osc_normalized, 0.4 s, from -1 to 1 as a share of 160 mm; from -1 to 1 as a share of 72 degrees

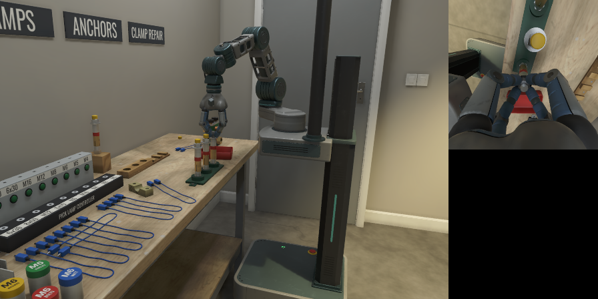R 324 263 149, 0 0 -100, 86 -51 0, 18, tips 0 -17 156, 20 0 157, 0 20 157, -20 0 157. Base. Camera -161 1585 452, 30 -92 -26, -95 -32 1

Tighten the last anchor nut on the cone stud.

[0.001, 0.001, -0.004, -0.001, 0.001, -0.003, 0.75, 0.000, -0.103, 0.049, 0.170, -0.006, 0.095, 0.000, 0.178, 0.101, -0.184, -0.006, 0.102, 0.000, 0.000, 0.000]
